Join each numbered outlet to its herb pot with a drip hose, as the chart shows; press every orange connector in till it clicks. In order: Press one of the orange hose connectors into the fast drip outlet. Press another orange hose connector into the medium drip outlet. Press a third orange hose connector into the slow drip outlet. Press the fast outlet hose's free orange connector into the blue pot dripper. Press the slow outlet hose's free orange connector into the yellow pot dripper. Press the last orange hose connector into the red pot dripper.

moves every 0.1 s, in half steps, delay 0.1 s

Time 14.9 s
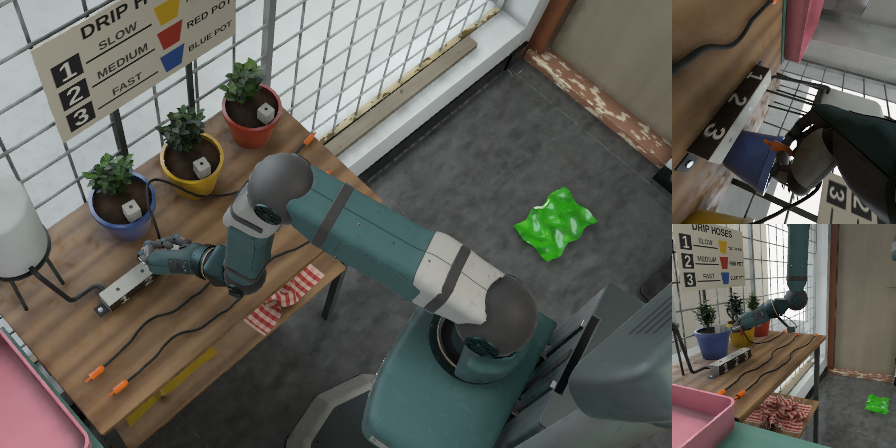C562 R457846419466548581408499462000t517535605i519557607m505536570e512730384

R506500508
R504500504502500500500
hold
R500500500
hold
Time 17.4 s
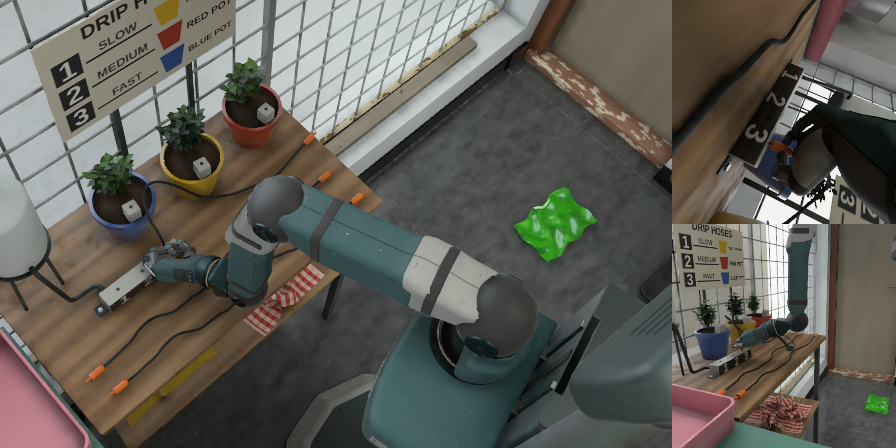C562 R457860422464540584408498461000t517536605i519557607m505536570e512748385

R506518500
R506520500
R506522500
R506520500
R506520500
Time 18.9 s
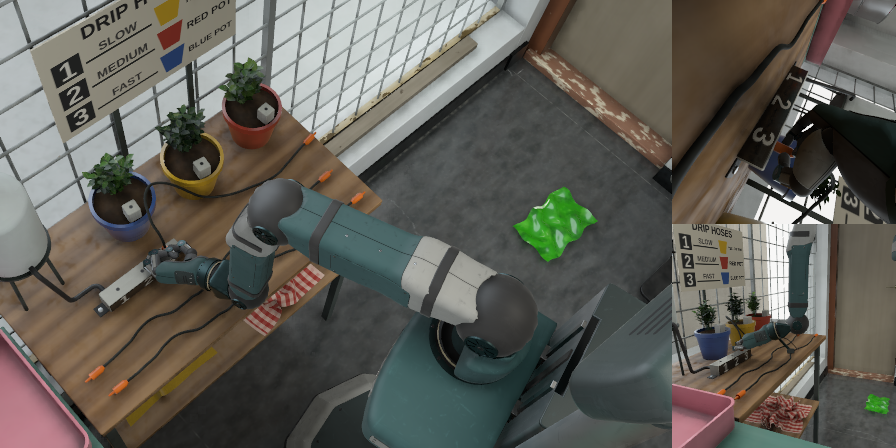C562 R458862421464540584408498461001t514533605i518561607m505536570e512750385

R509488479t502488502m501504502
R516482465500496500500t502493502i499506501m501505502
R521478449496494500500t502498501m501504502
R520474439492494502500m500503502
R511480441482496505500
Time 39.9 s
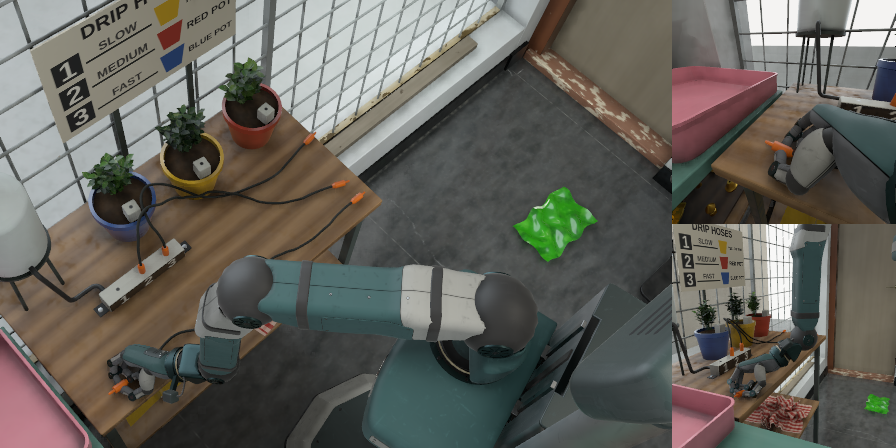C562 R442873351450575458429492570000t520535606i519556607m505536570e503751354

R491464510514494505500
R485470513520490507500
R481472517525488510500
R481474519529486510500
R481474519531486510500
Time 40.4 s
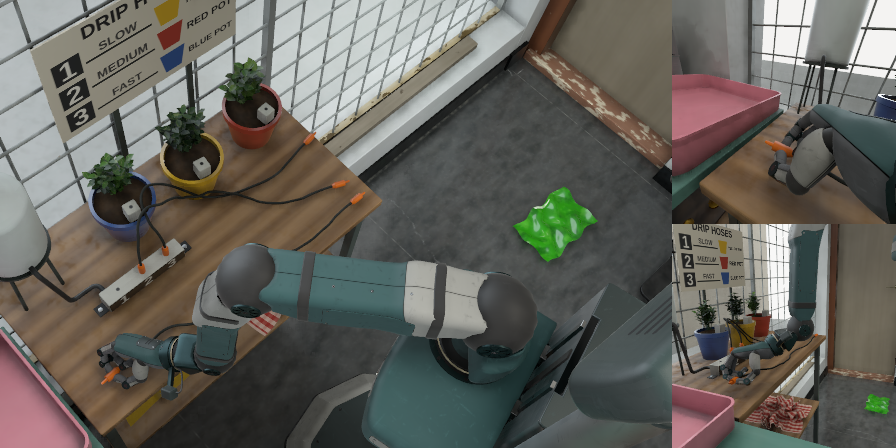C562 R438865356448580469424474559000t520535606i519556608m505536570e503746356

R479474521531488510500
R479474521531488510500
R481474519534488508500
R481474519534490508500
R483476521534490508500
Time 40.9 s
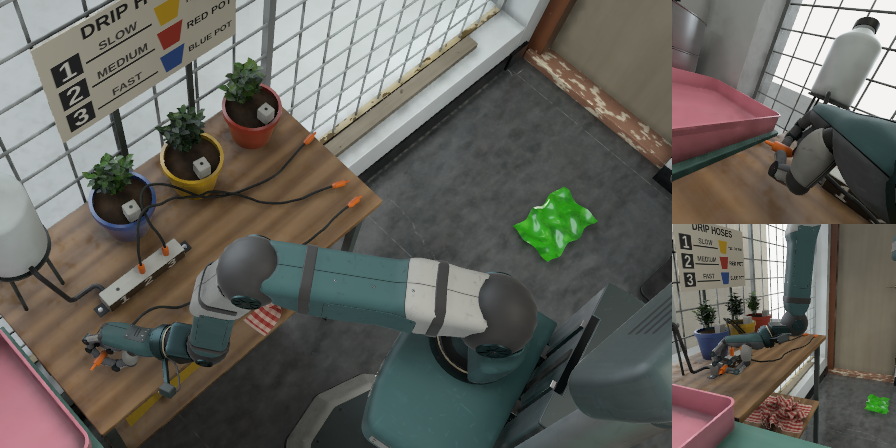C562 R433858362444582488421452538000t520535606i519556608m505536570e503743358

R485478521534490506500
R487478521534492504500
R489480523534492502500
R491482523534492500500
R493482524534492498500
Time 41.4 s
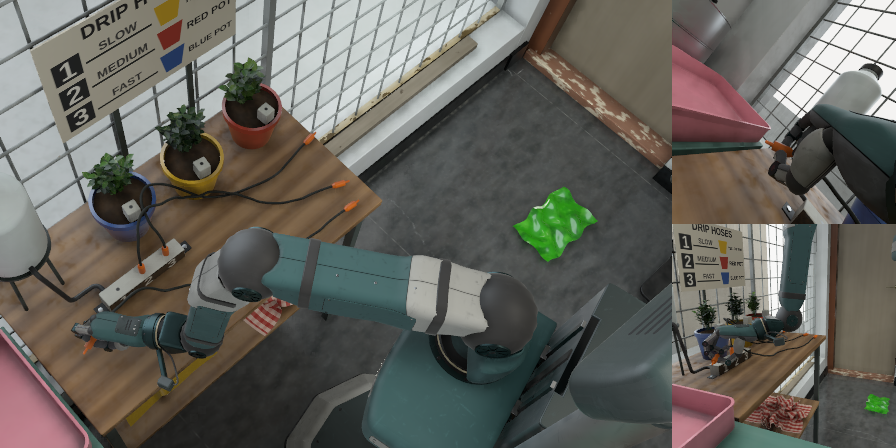C562 R429852369442581510421441513000t520535606i519556608m505536570e503741360

R495484524534492496500
R498488526534492496500
R498488528534494494500
R500490528535494492500
R502492526535494490500
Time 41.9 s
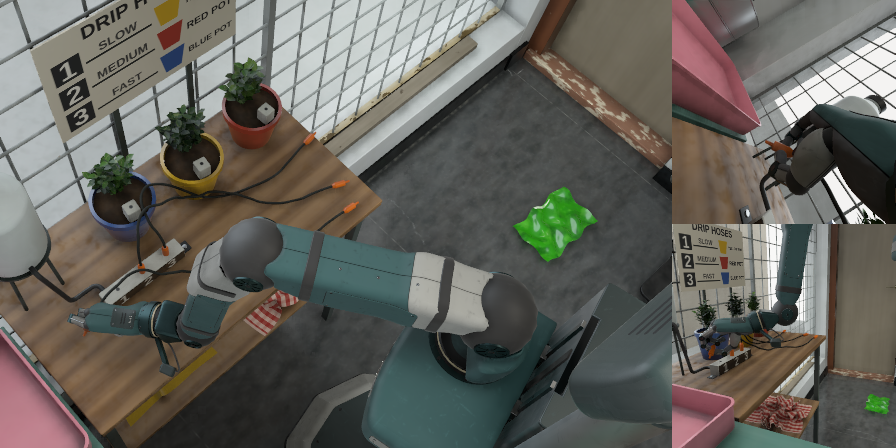C562 R428849377444577532417445488000t520535606i519556608m505536570e504737363

R504492526533492488500
R506492528533494488500
R508494531531492486500
R510496529531492484500
R512498529531492484500
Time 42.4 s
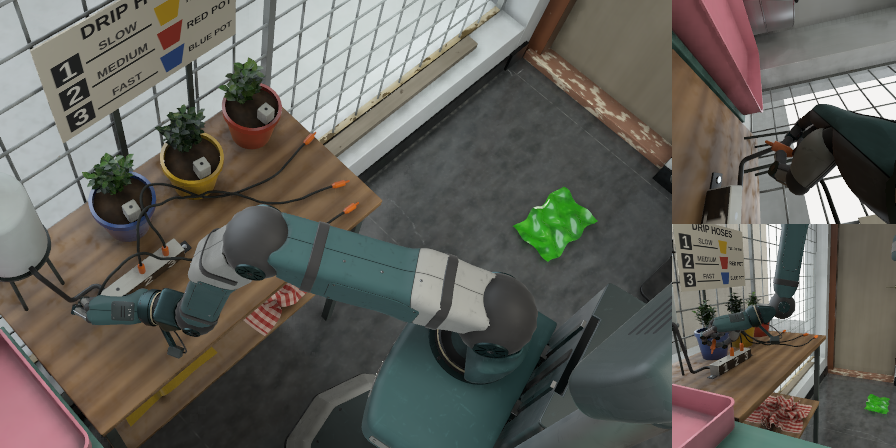C562 R430847385451570551413463467000t520535606i519556608m505536570e505733365

R512498531531492484500
R512500531529492482500
R514500531527492480500
R514498531527492482500
R512500527525492483500
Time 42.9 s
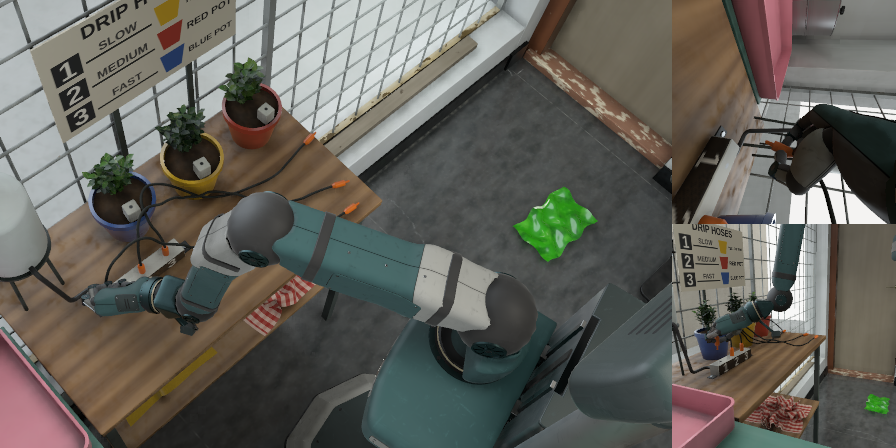C562 R434846394457562566413489453000t520535606i519556608m505536570e506729368

R511500523521492485500
R509500521517494489500
R507500516513496491500
R505500510508496492500
R504498506
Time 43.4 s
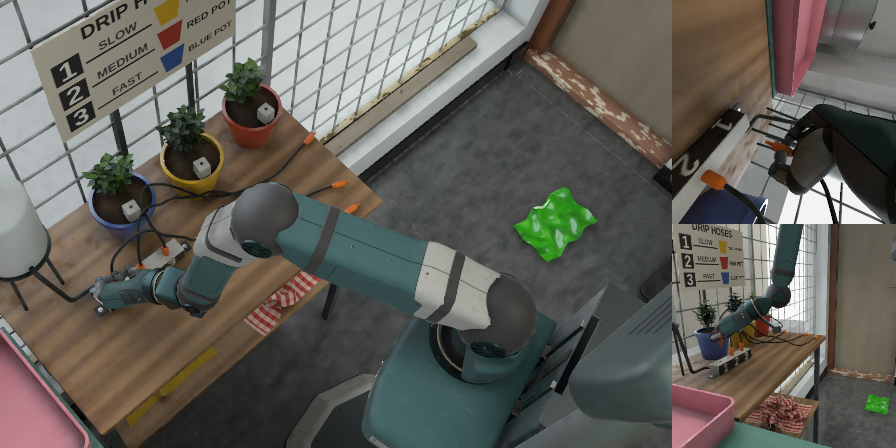C562 R436846399459556572415505447000t520535606i519556608m505536570e507728370

hold
R500500502500500500500
R500500500
hold
hold
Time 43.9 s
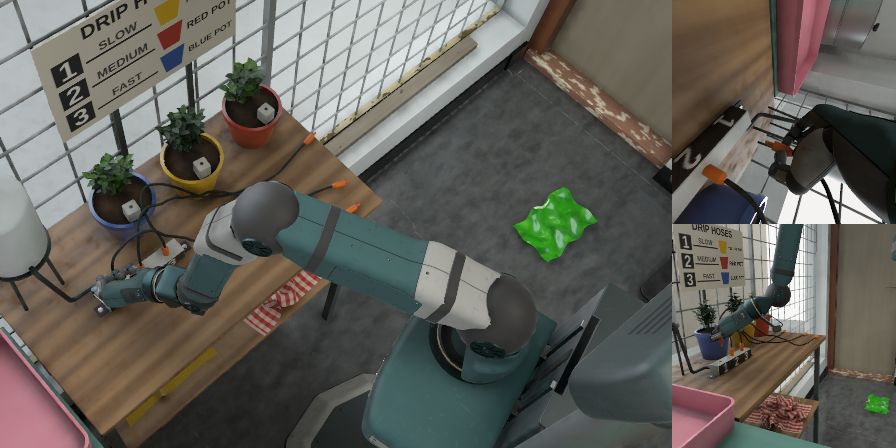C562 R437846399459556572415506447000t520535606i519556608m505536570e507728371

R498514502504500504500
R496530506506500506500
R496538506506500508500
R496536504506498508500
R498530502506498506500
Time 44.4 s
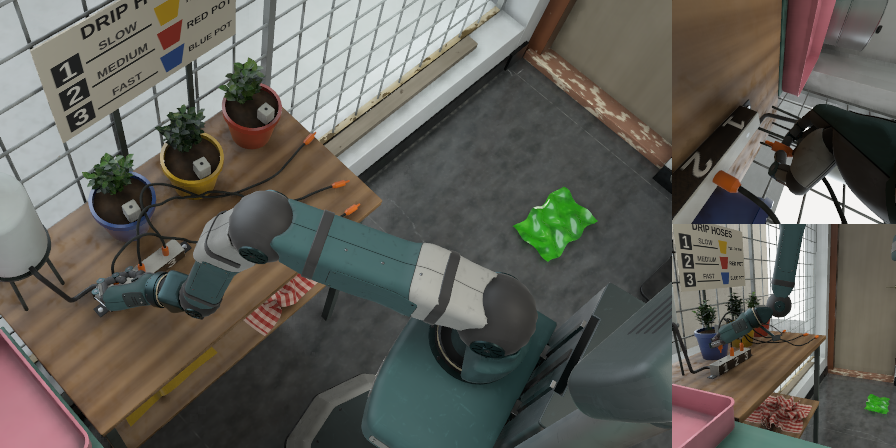C562 R436853400455550574416503447000t520535606i519556608m505536570e506738371

R500526502
R500520502500500502500
R500516500
R500514500
R500514500
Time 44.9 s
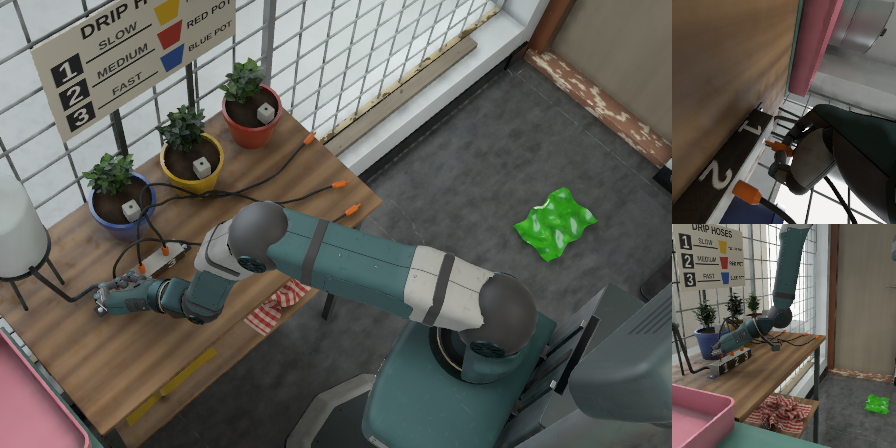C562 R435859401454549574416502447000t520535606i519556608m505536570e506744371

R500514500
R502514500
R502512500
R502508500
hold
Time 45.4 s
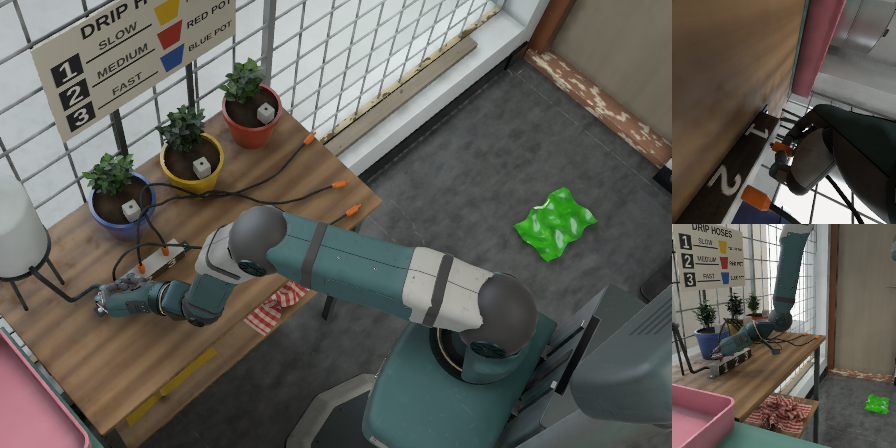C562 R435861401454548574415502447000t519535605i519556608m505536570e506746371

hold
hold
hold
hold
R504510500
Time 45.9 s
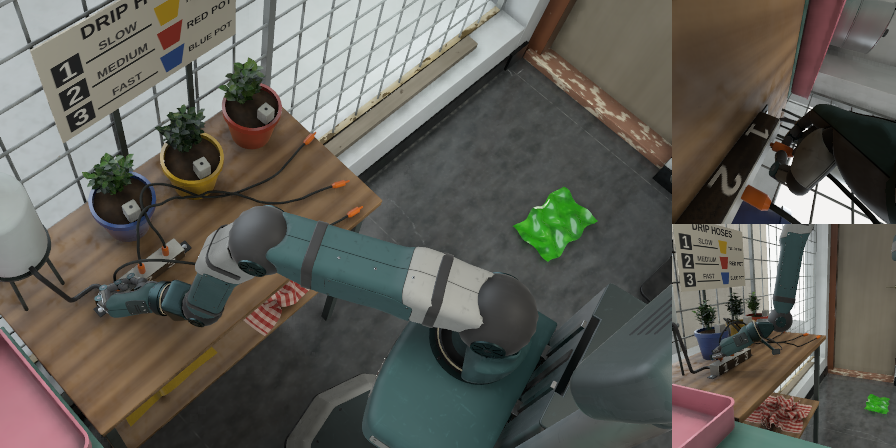C562 R435861401454548574415502447000t519535605i519556608m505536570e506746371

R504516500
R504520502
R506522502500500498500
R508524502
R506520502
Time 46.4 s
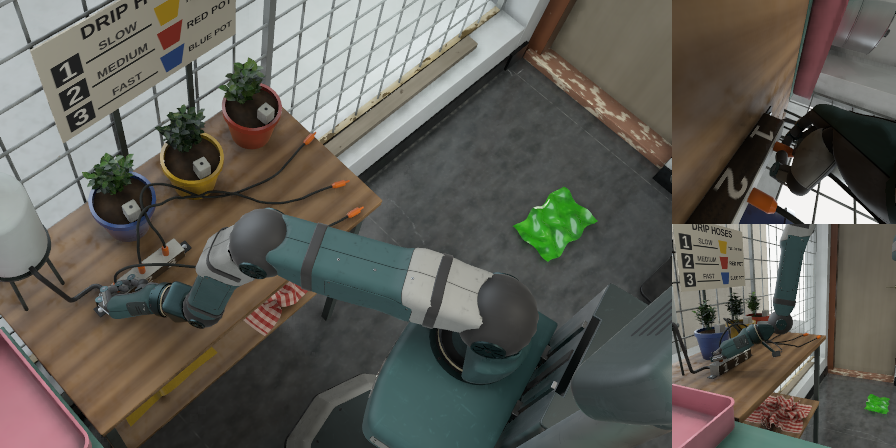C562 R435862401454548575415502447000t518535605i519557608m505536570e506748371

R508522502i503485491m501501500
R508526502m501501501
hold
Rm500500503
Rm499499504
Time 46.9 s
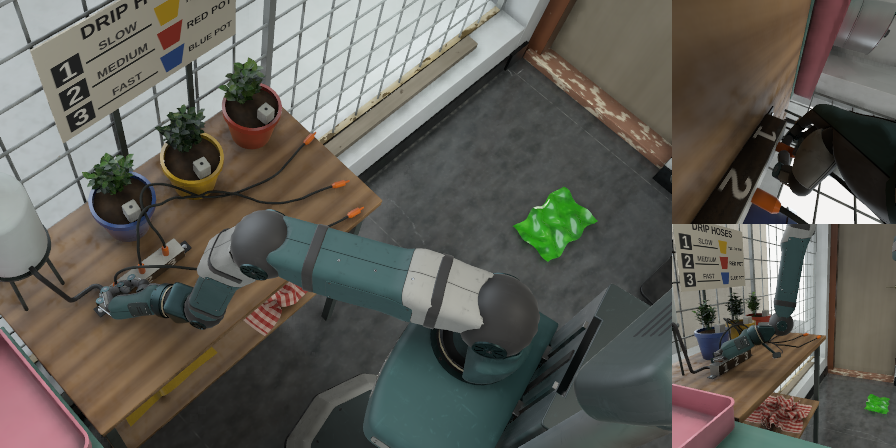C562 R436863401454548575415501447000t516537604i519559608m506537569e506749371

Ri502488494m499499505
R504520502t504516491i501491496m500500501
R502514502t502505497i501496498m501501500
R500508502t500498500i501500500
R500502502t500496500i500502499
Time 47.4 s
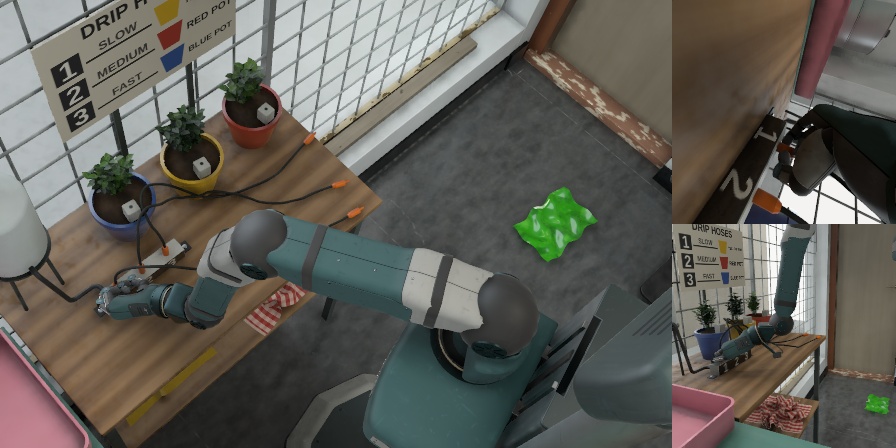C562 R436864401454549574415502447000t515536604i518560609m506537569e506749371

R500498500t500495500i499504499
R500494498t500489501i498511498m500503503
R504492494t501489502i499510499m500505503
R513488481500498500500t501493502i499506500
R522482467500494500500t502498501i500501500m500503502
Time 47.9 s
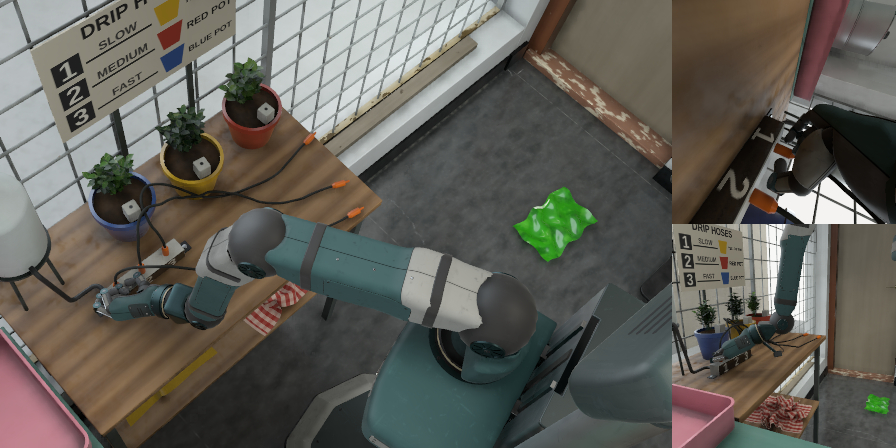C562 R437862398454549574416502446018t516523606i517571607m506541572e506746370

R533476456500494500500t501500500m500502502
R545470455500494500500i500499500
R566462472496500500500
R582456495494506500500
R591456515492510498500
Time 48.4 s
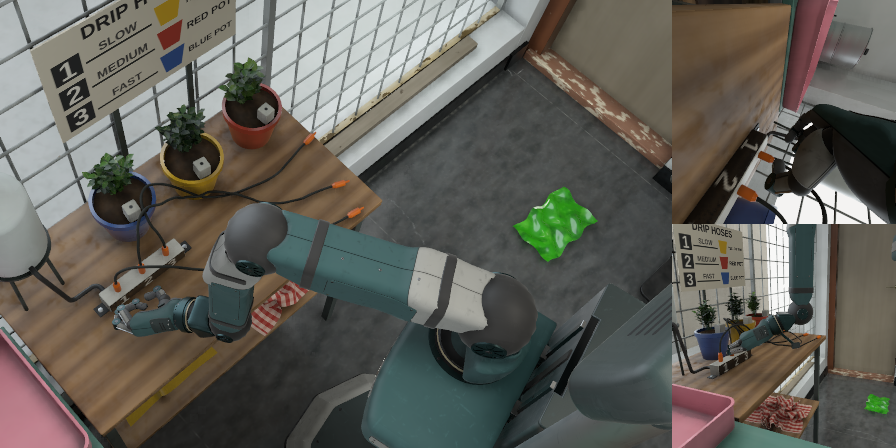C562 R452852389452551572417501444018t517523606i517570607m506543574e506734368

R593458527492514498500
R592462537492518498500
R590468545490520497500
R585474557490524499500
R580482569490528499500
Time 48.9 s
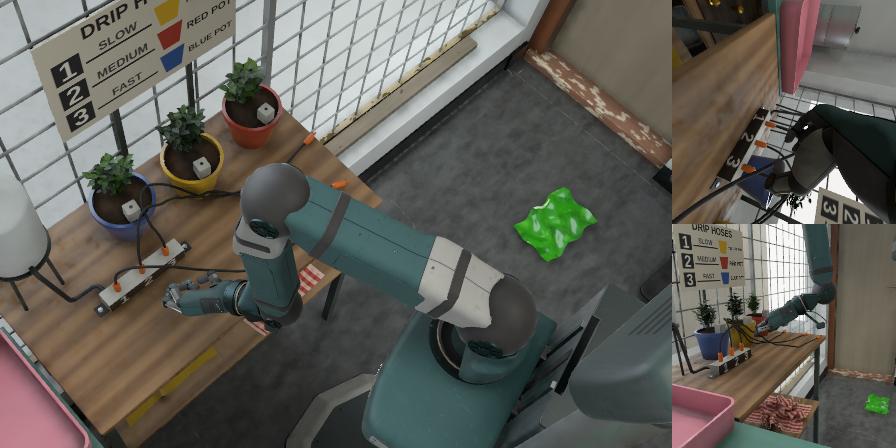C562 R477843399466558574409498459018t517523606i517570607m506543574e511722378

R576490579490530499500
R567496586492530500500
R561504590492530500500
R557508593492532500500
R555510595492530500500
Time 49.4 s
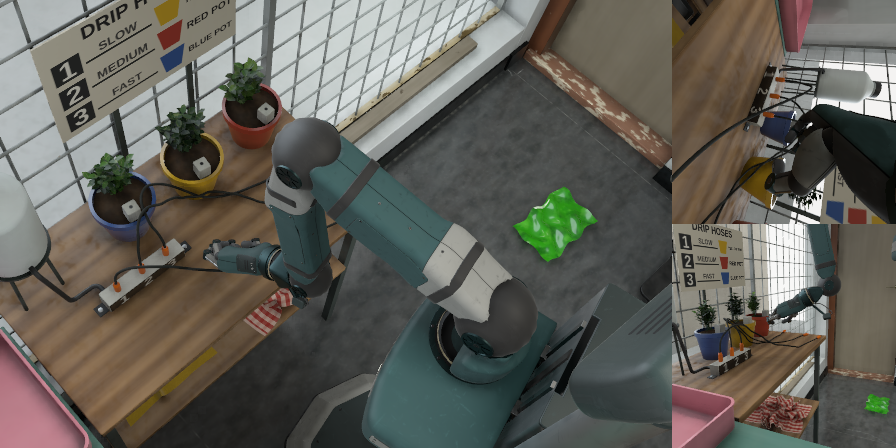C562 R495843421487565575401496487018t517523606i517570607m506543574e522719395

R555508595492530500500
R555508593492530502500
R555508593492530502500
R555510591492530502500
R555508593492528504500
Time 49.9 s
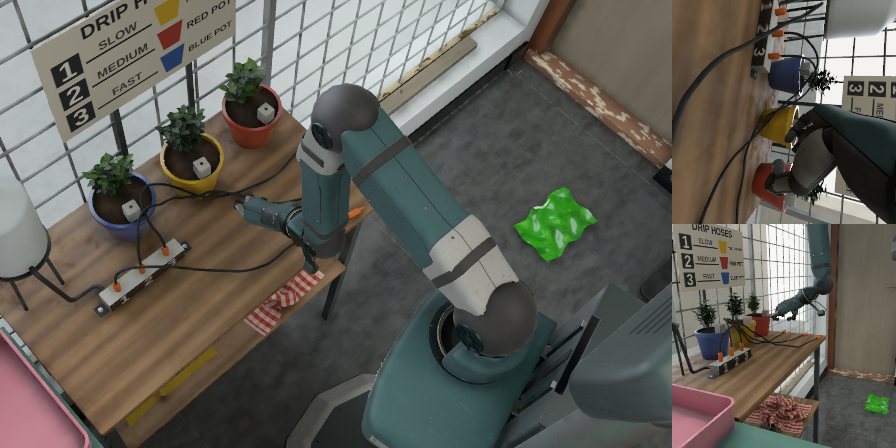C562 R511846446507571570401495515018t517523606i517570607m506543574e535719409

R557508593492528504500
R557510593492526504500
R553512593492526504500
R551516593492524504500
R545522595494522504500
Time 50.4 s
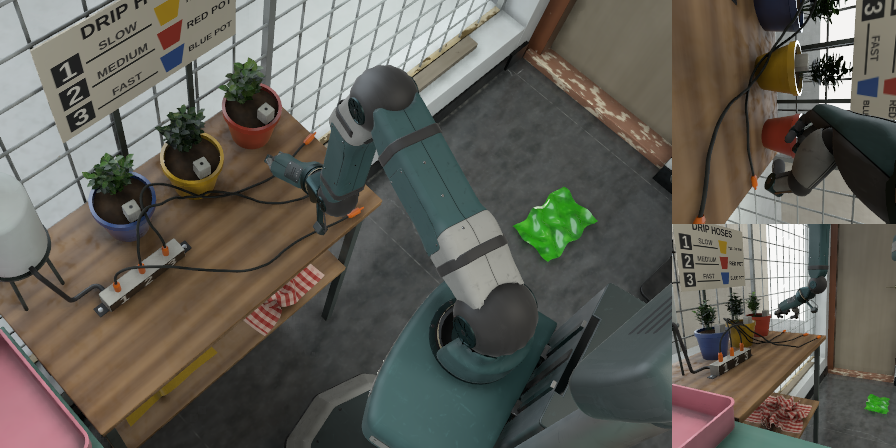C562 R525849471521577561408493540018t517523606i517570607m506543574e549721419

R539528594494520504500
R529538590494518504500
R517542581494514506500
R510542569494512504500
R503538554496508504500
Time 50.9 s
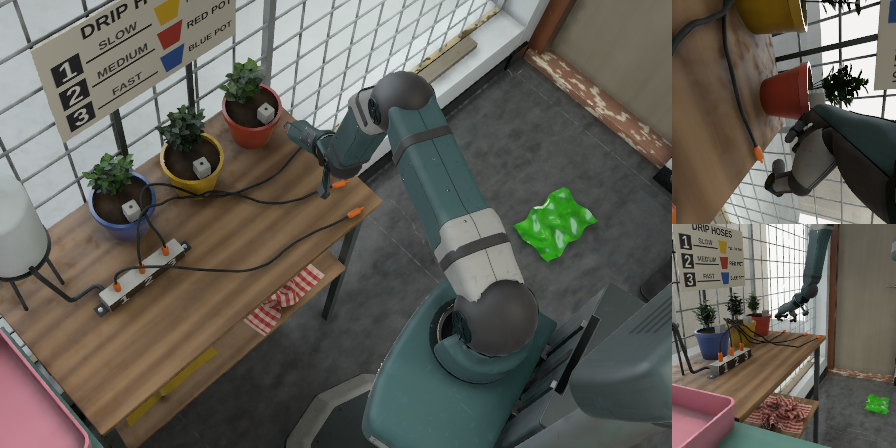C562 R533860494527582551416493554018t517523606i517570607m506543574e556734425

R500530540498506502500
R496520528498504502500
R497512514
hold
R498500500
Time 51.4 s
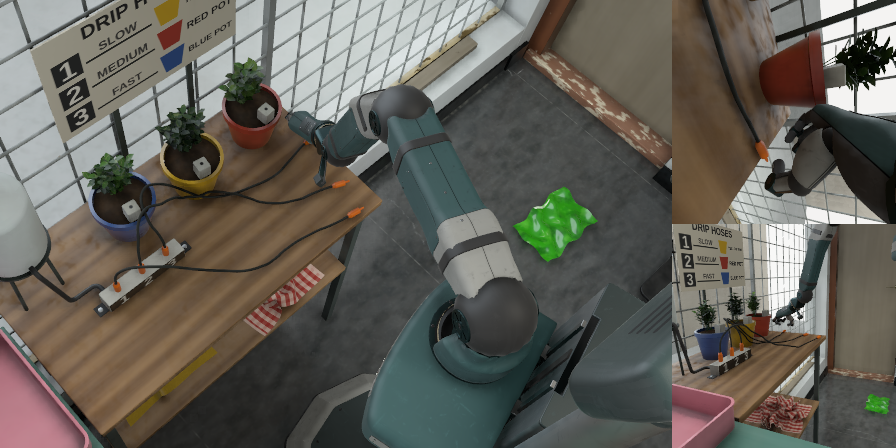C562 R533865501527583549418493557018t517523606i517570607m506543574e558742426

hold
hold
hold
R498518500t501505500i501495500
R496534500502498498500
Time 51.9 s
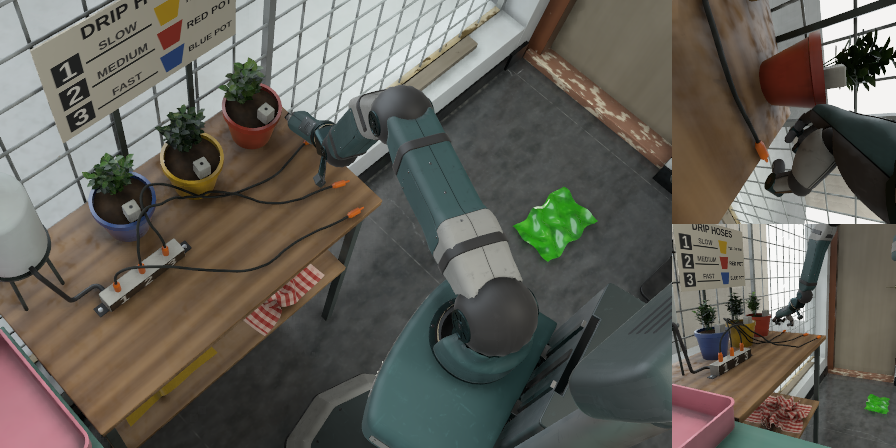C562 R533866501527583549418493557017t517524606i517569608m506543574e557743426

R496538502i501495500
R498532502i500495500
R498524498t500501500i500495500
R498516498t500502500i500495500
Rt500503500i501495500
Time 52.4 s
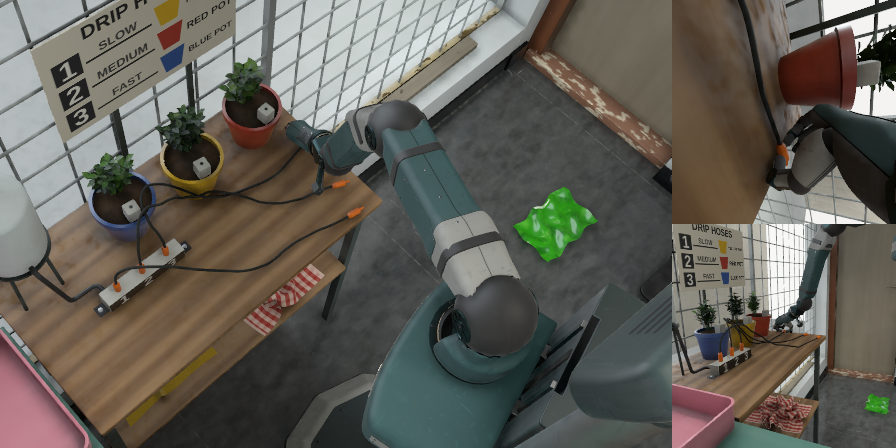C562 R532874501527582550417493556008t517529606i518561608m506543574e557751425

Rt501504500i501495500
R500504500t501504500i501495500
Ri500495500
Rt501508497i501492496m500500499
Rt502517491i503485489m500500497
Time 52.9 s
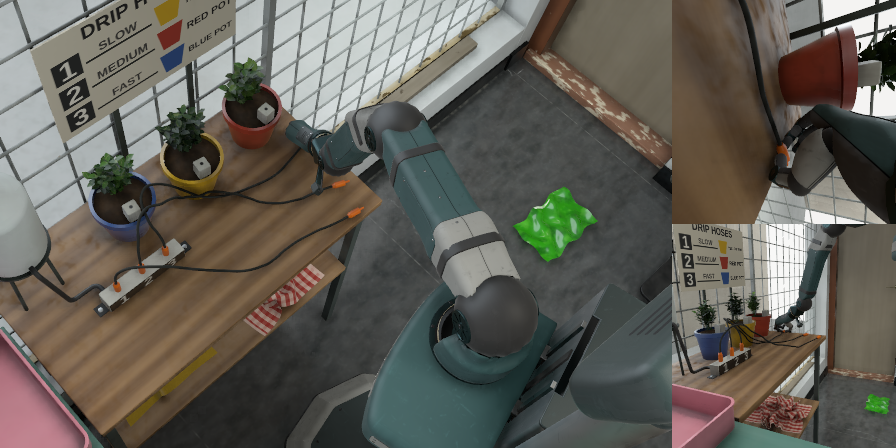C562 R532874501527582550417493556002t517532606i518557608m506543574e557751425

Rt504524485i505479483m500500497
Rt504523485i505478482m500500497
Rt504525484i505476482m499497492
hold
Ri505476481
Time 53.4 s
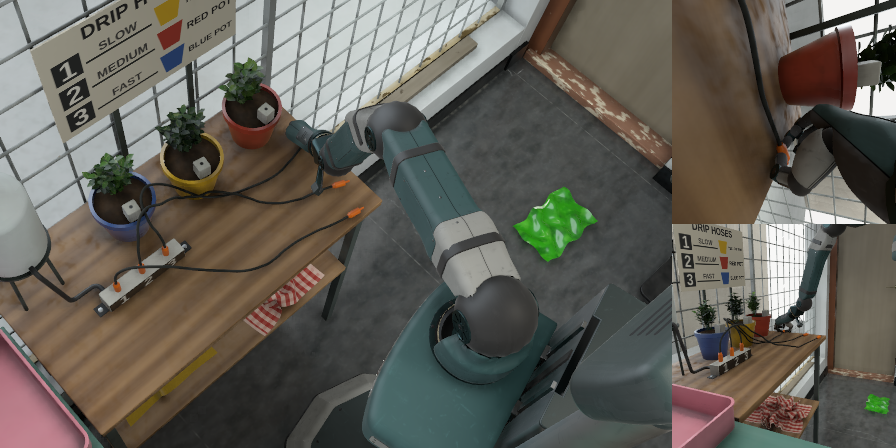C562 R532874501527582550417493556001t517534607i519557609m506541565e557751425

hold
hold
hold
hold
hold
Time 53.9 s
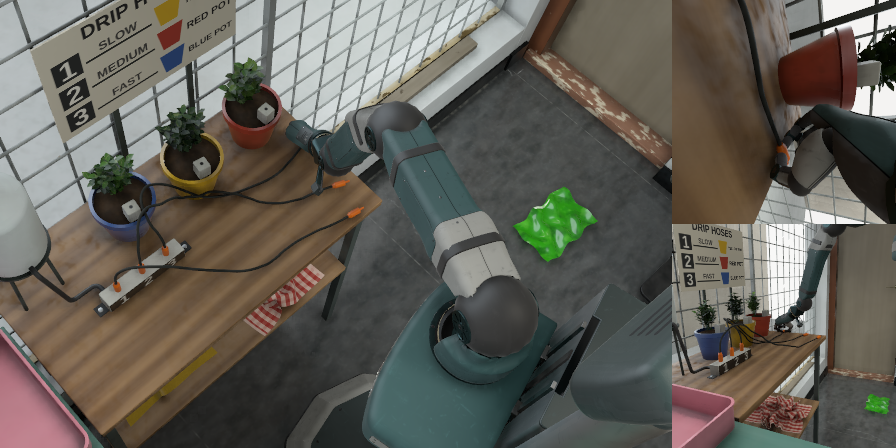C562 R532874501527582550417493556000t517534607i519557609m505540564e557751425

hold
hold
R500482496
R500458492500502504500
R505442482497508512500
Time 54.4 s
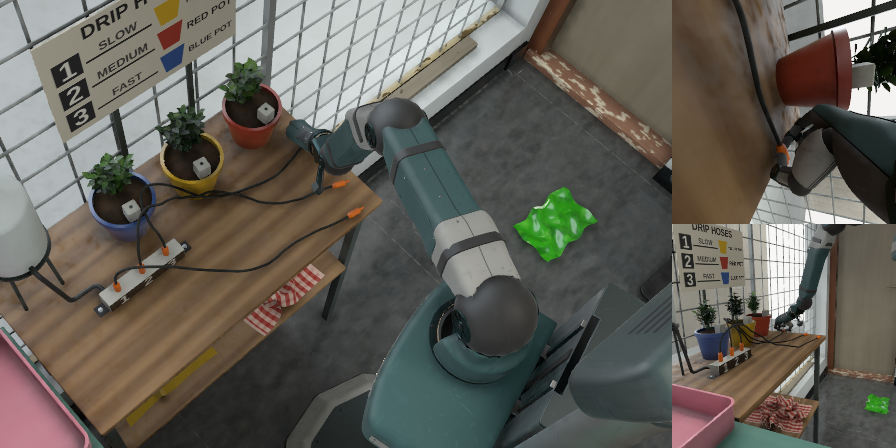C562 R532870500526583550418492557000t517534607i519557609m505540564e557746426

R510438469495514518500
R510432459495518522500
R511426453492520526500
R505426450492520528500
R495432448492518528500
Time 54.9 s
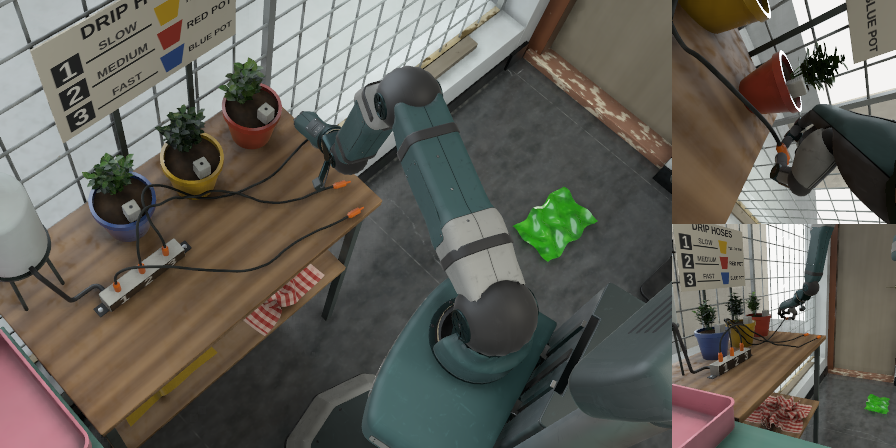C562 R533851489515589542432478570000t517534607i519557609m505540564e558724424

R481440445490516529500
R467446442490514531500
R451452441490512533500
R439460438490508533500
R431468440490506531500
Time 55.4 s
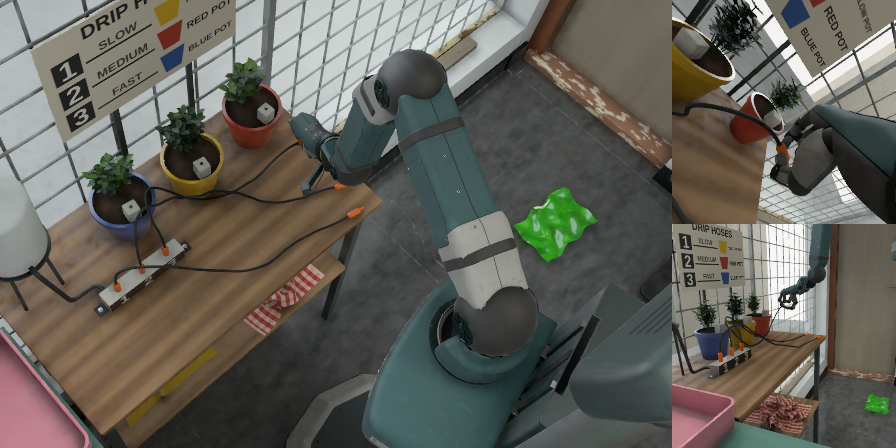C562 R522837472492594534449467580000t517534607i519557609m505540564e553710416

R427472440488504531500
R425474440486504531500
R423474439486502533500
R424474437486502533500
R423474439484502531500
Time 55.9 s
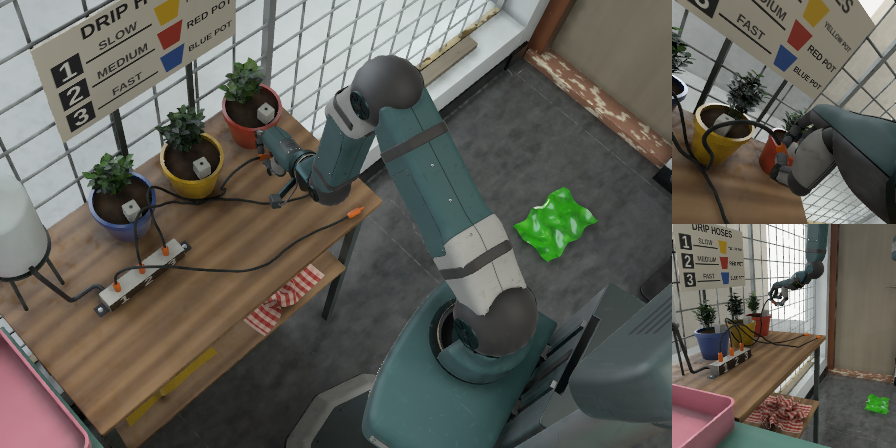C562 R501829456465591523463464585000t517534607i519557609m505540564e543705408

R423474439482500531500
R423476441482500531500
R421482447480500529500
R420486457478502529500
R420494469476504527500
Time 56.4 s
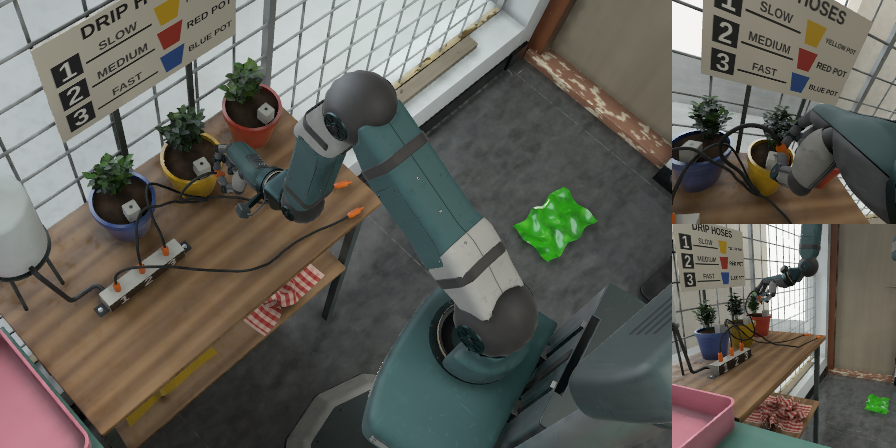C562 R479823441440580509474471592000t517534607i519557609m505540564e533704399

R417502481477504525500
R416510493475506525500
R416514501475508523500
R421518511475508519500
R429520516477508517500
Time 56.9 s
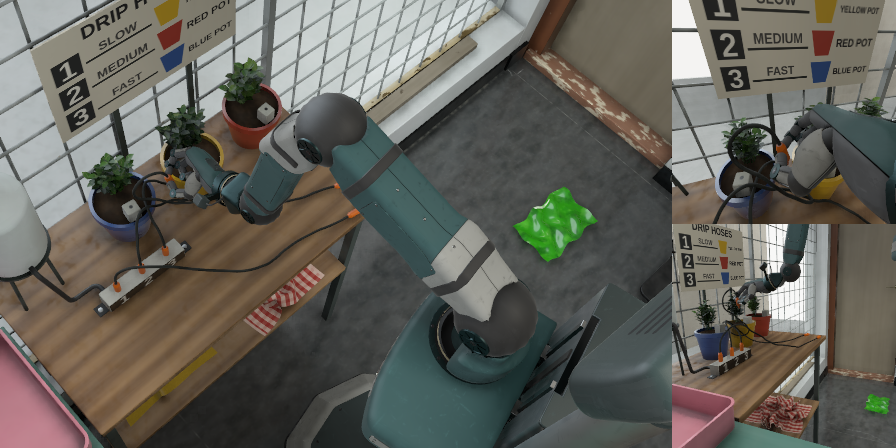C562 R456825440425566495485489598000t517534607i519557609m505540564e525713396

R439520516481508515500
R451516515485506511500
R465512512488506507500
R477508509492504506500
R488504505
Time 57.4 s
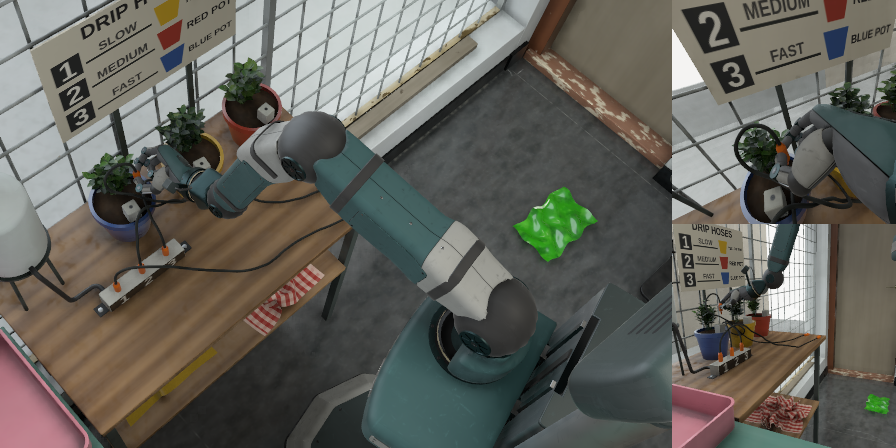C562 R443829443418557491491502600000t517534607i519557609m505540564e521722395

hold
hold
hold
hold
hold
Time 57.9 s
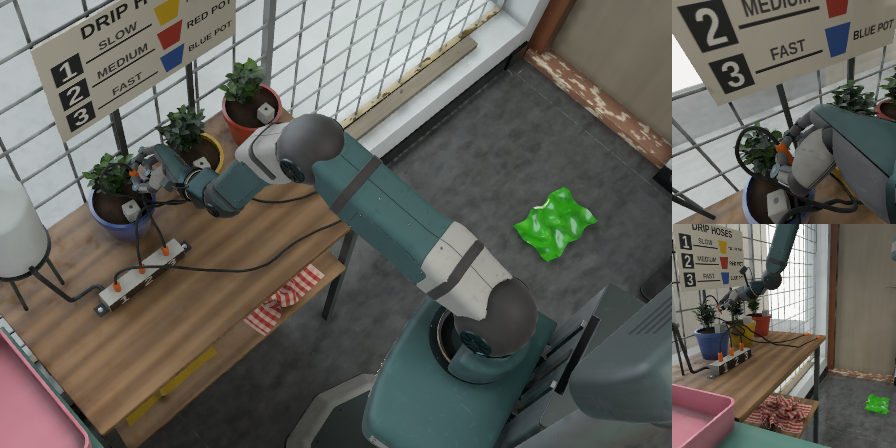C562 R442829443418557491491502600000t517534606i519557609m505540564e521722395

R499504488502500508500
R499508476501500516500
R498510470501500520500
R494512468503500524500
R494512470501500524500
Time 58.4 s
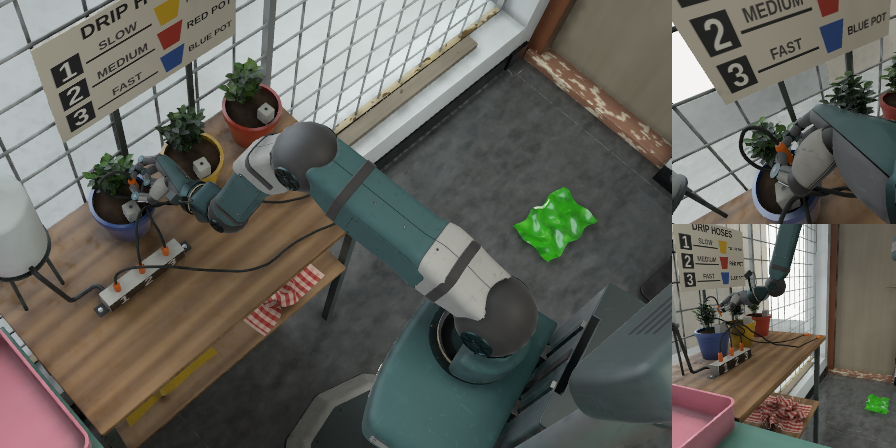C562 R442830437411544492491499600000t517534606i519557609m505540564e519728394

R492512471501500522500
R493510478501498518500
R497506486499500512500
R498502492500500506500
hold
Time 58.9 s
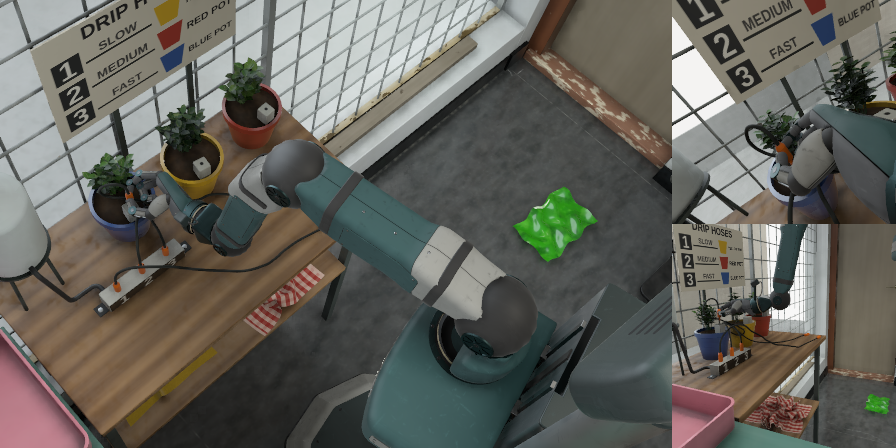C562 R440832432406532492491498600000t517534606i519557609m505540564e517735393

R500500498500500502500
R500500500
hold
hold
R498506502
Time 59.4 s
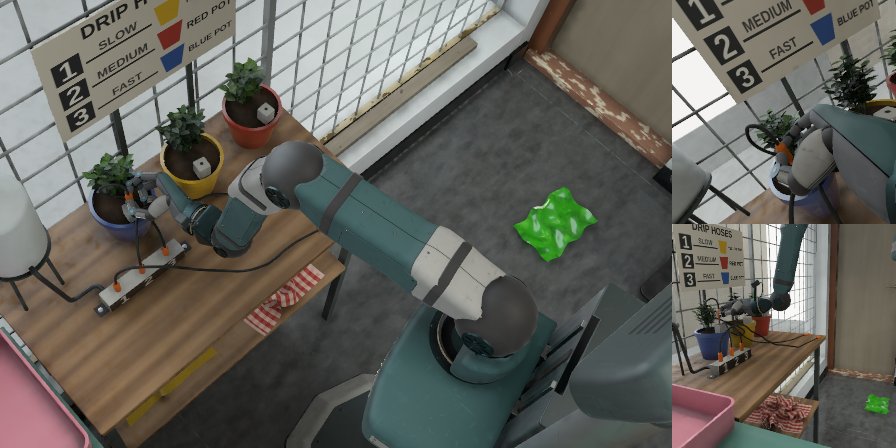C562 R440832432405531492491498600000t517534606i519557609m505540564e517736393

R498512504498500502500
R500512502
R500510502
R500512502500500500500
R500514500
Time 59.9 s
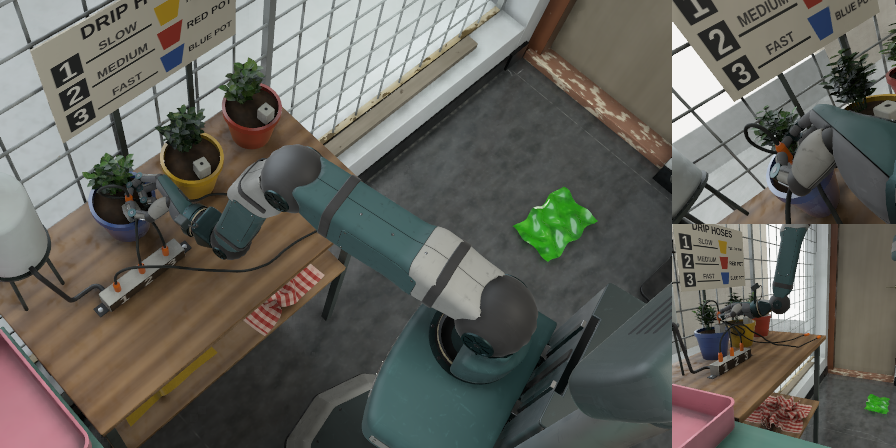C562 R440835432405530492491498600000t517534606i519557609m505540564e516739393

R500514500
R502516500
hold
hold
R500506498
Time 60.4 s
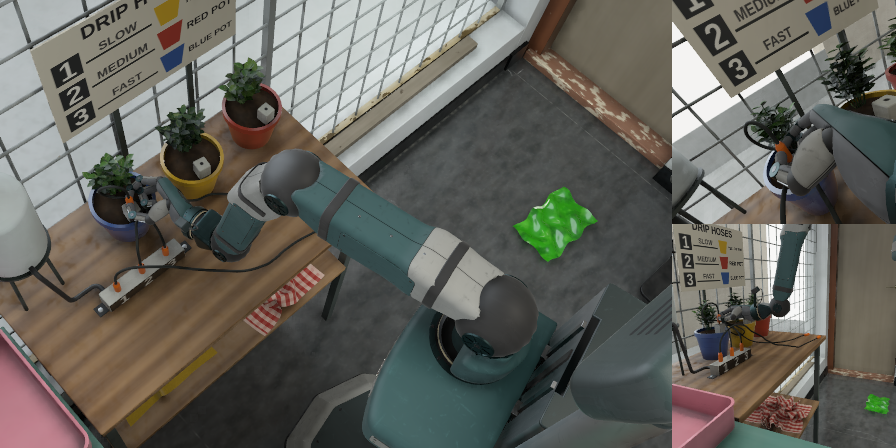C562 R440837432405530492491498600000t518535606i519556608m505540564e516741393

hold
hold
R502510498
R502516498
R502520498
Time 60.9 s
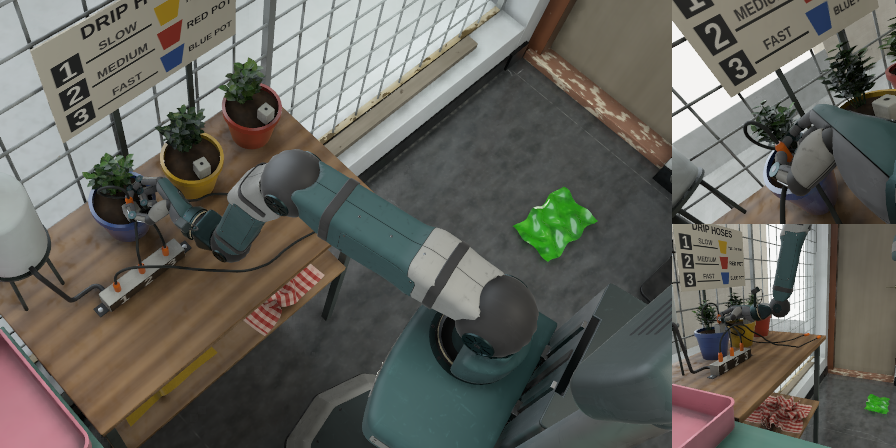C562 R440838432405530492491498600000t518535606i519557608m505540564e516742393

R502522498
R502524496
R500522496
R502524496
R502526496
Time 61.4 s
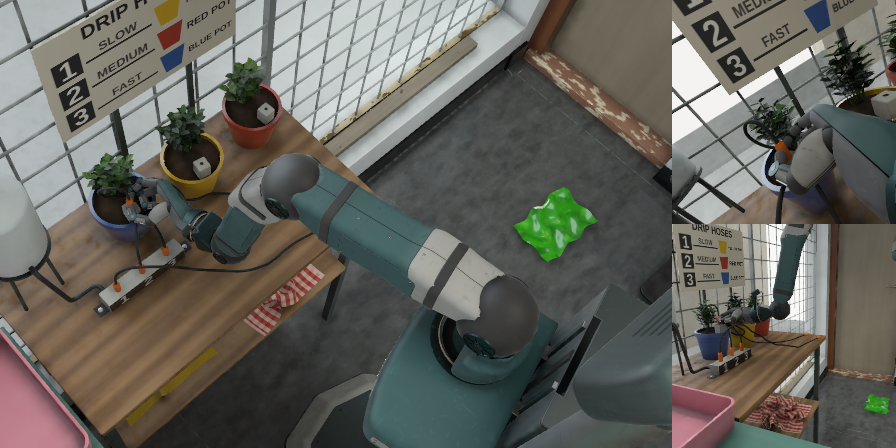C562 R440839432405529492491497600000t519535606i519557608m505540564e516744393

hold
hold
R502516498t498507497i502488491m501504512
R502510500t496489500i497517499m501504513
R500504502t495485502i497520498m500505512
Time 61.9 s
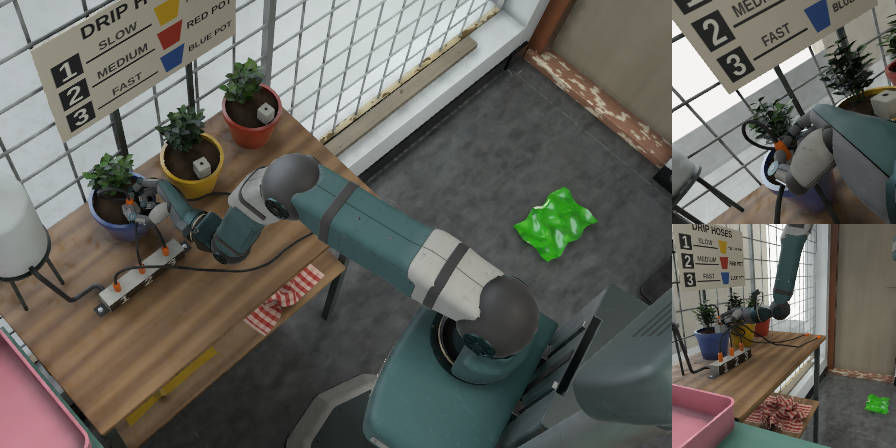C562 R440840432405531492491498600002t519533606i519558607m506543573e516744393

R500498502t496485500i497520499m500503507
R502494500t497489500i497510499m500501501
R508492500i499499501m500499498
R524488501500502500500t499497500i500494502m500498496
R540482502500504500500t501500499i501494501
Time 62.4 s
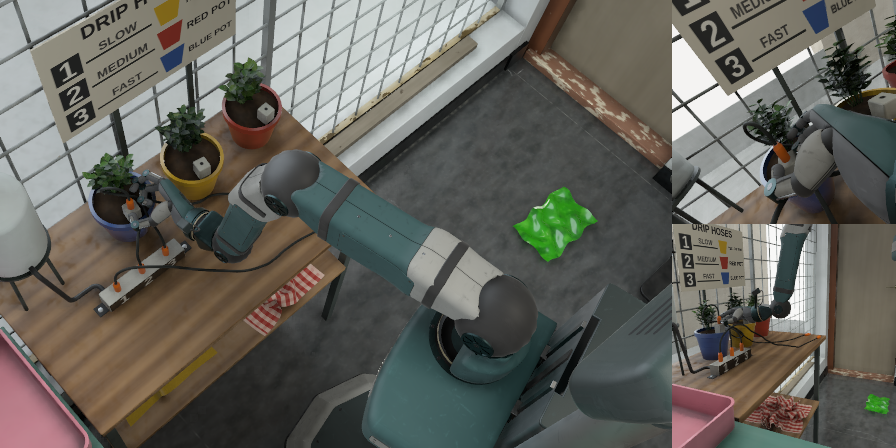C562 R443838433405531493492499600027t515517606i516574608m506544576e517741394

R556478505502506500500t501501499
R568474506504506496500t502502500
R578474507509506488500t502504500i500499500
R584476507513504481500t501504500
R582482507517502475500t500504500
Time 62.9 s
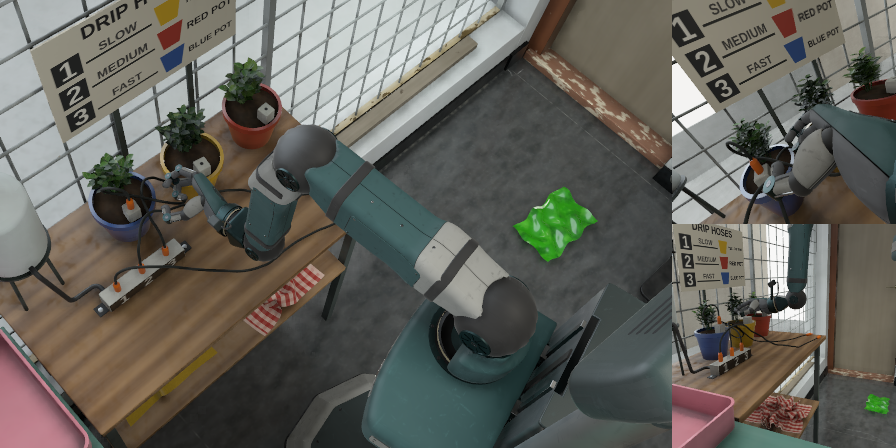C562 R462832435408539500497493600021t517521606i517571608m506543575e522729399

R576486506520500471500
R574488506520500469500
R574490506518500469500
R574492506516500469500
R574496508516498469500
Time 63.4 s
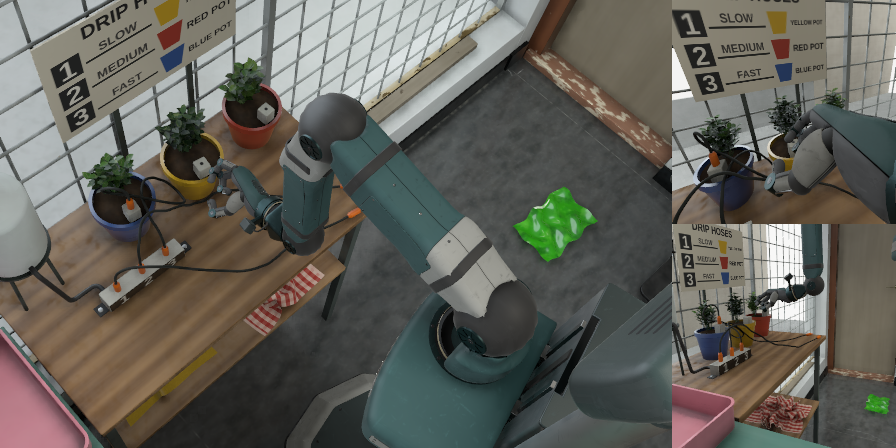C562 R484829437423563509493477597018t517523606i517570608m506543575e530717403

R572500510516498469500
R571506512516498467500
R573512512514498467500
R573514514512498467500
R571520514512498467500
